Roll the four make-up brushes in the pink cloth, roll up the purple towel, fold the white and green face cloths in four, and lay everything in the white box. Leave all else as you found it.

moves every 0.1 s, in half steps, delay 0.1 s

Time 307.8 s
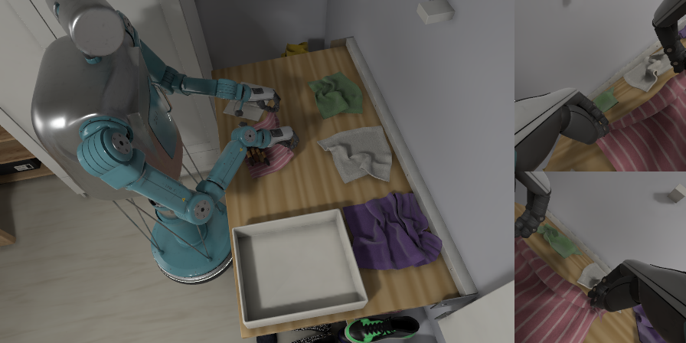C557 R507762445528595515591469527000t515542625i527548625m503551626e433727368 L494761488531595505410531470000t515456622i520443625m504446624e391732511

hold
R507502502498500501500 L507502502
R515506501499500503500 L515506501498500501500
R524510502499500504500 L524510502497500503500
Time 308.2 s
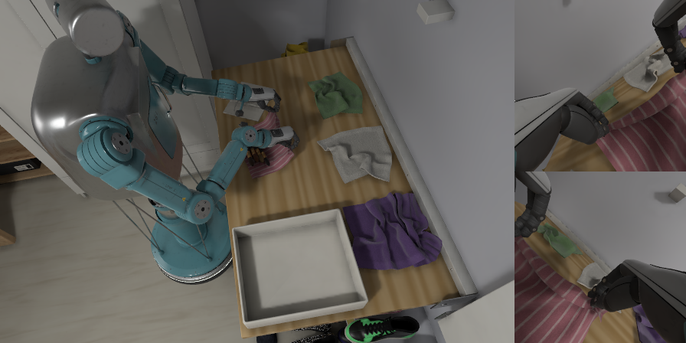C557 R508763445528595514591470527000t515542625i527548625m503551626e434726369 L495761488530595504410530470000t515456622i520443625m504446624e392731511

R530512502499500504500 L529512504498500505500
R531514504498500505500 L531514504
R531514504498500505500 L531516504499500504500
R529516503498500505500 L529518503498500505500
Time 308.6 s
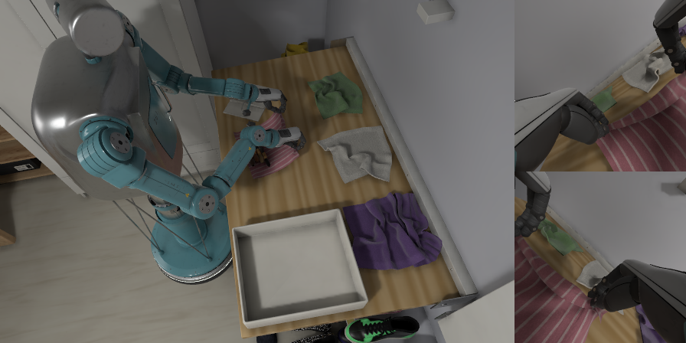C557 R514766446524596513592473527000t515542625i527548625m503551626e438724373 L501764489527596503409527470000t515456622i520443625m504446624e398730509

R529516503499500504500 L529518503498502505500
R527518503498500505500 L527518503498502505500
R524518502498500505500 L525520504498500505500
R522520503498500505500 L522520503498500505500
